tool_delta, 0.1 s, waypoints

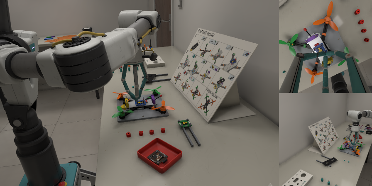R -41 370 755, -2 100 -2, -80 -3 -60, 4, tips 0 -9 199, 8 4 199, -7 4 199. Base. Camera 428, -3 42 91, 100 8 0

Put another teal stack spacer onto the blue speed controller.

R500499504500499500496t500505499i494495498m507496497 B500500500
